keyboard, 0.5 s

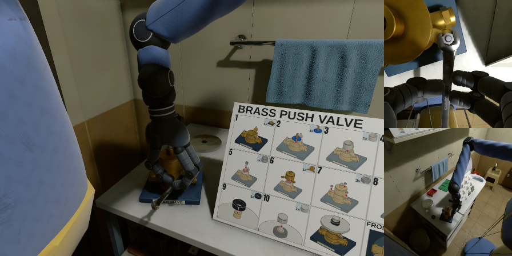R -57 389 516, 10 99 -8, 89 -12 -44, 6, tips 0 -16 159, 15 13 161, -15 13 161. Camera 1276, -2 42 91, 100 4 0

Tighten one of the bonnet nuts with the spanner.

> a18 w12 e20 x6
